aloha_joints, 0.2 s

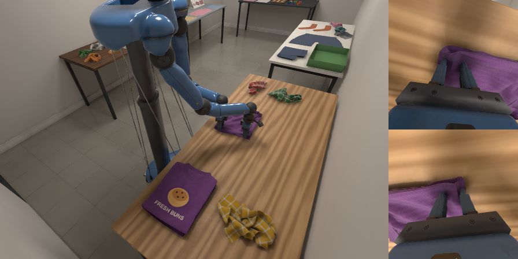R joints -20 24 58 0 -82 -136, 541 -44 822, 1 1 -100, -40 -92 -1, 33. L joints -34 -2 92 0 -90 10, 367 24 821, 1 0 -100, 40 91 0, 33. Torso joints 777. Base. Camera 321 -1054 1798, -10 72 -68, 99 10 -4
[-0.587, -0.030, 1.612, -0.001, -1.575, 0.172, 0.36, -0.356, 0.416, 1.019, 0.002, -1.425, -2.376, 0.36, 0.777, 0.000, 0.000, 0.000]

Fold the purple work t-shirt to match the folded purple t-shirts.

[-0.587, -0.029, 1.602, -0.001, -1.567, 0.172, 0.30, -0.354, 0.427, 0.992, 0.005, -1.418, -2.378, 0.30, 0.777, 0.000, 0.000, 0.000]
